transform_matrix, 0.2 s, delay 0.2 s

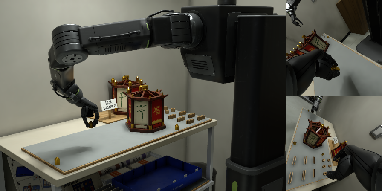R 545 -317 285, 0 0 -100, 51 86 0, 22, tips 12 16 104, 12 63 106, 5 36 62, -8 34 55, -18 33 50. L 424 326 116, 0 1 -100, 0 100 1, 12, tips 12 -31 104, 17 -55 105, 3 -55 105, -8 -34 56, -18 -33 50. Base. Camera -704 883 507, 79 -57 -22, -58 -81 0
right matrix: -0.859 0.512 -0.005 0.545 0.512 0.859 -0.001 -0.317 0.004 -0.003 -1.000 0.285; gripper: 0.022; thumb: 0.012 0.016 0.104; index: 0.012 0.063 0.106; middle: 0.005 0.036 0.062; ring: -0.008 0.034 0.055; little: -0.018 0.033 0.050
left matrix: -1.000 0.000 0.001 0.424 0.000 1.000 0.005 0.326 -0.001 0.005 -1.000 0.116; gripper: 0.012; thumb: 0.012 -0.031 0.104; index: 0.017 -0.055 0.105; middle: 0.003 -0.055 0.105; ring: -0.008 -0.034 0.056; little: -0.018 -0.033 0.050
base: 0.000 0.000 0.000

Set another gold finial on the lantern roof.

right matrix: -0.859 0.512 -0.005 0.545 0.512 0.859 0.000 -0.318 0.004 -0.003 -1.000 0.285; gripper: 0.021; thumb: 0.012 0.015 0.104; index: 0.012 0.063 0.105
left matrix: -1.000 0.000 0.000 0.433 0.000 1.000 -0.003 0.210 0.000 -0.003 -1.000 0.156; gripper: 0.000; thumb: 0.012 -0.034 0.103; index: 0.018 -0.053 0.106; middle: 0.003 -0.053 0.105; little: -0.017 -0.033 0.050
